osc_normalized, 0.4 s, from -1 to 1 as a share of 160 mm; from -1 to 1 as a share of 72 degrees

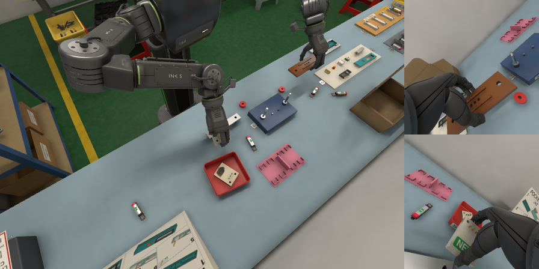R 509 -195 111, 0 0 -100, 93 -36 0, 69, tips 12 -3 105, 20 78 106, 5 78 105, -8 36 47, -18 35 43. L 500 291 127, 0 0 -100, -100 8 0, 45, tips 12 -9 105, 20 -67 106, 5 -67 105, -9 -36 47, -18 -36 43. Base. Camera 703 -424 675, -36 28 -89, 63 78 -1

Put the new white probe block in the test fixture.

[0.043, 0.586, 0.082, 0.003, -0.001, 0.079, -0.32, 0.000, 0.000, 0.000, 0.000, 0.000, 0.000, 0.000, 0.000, 0.000, 0.000, 0.000, 0.000, 0.000, 0.000, 0.000, 0.000, 0.003, -0.001, 0.000, 0.000, 0.000, 0.25, 0.000, 0.000, 0.000, 0.000, 0.000, 0.000, 0.000, 0.000, 0.000, 0.000, 0.000, 0.000, 0.000, 0.000, 0.000, 0.000, 0.000, 0.000]
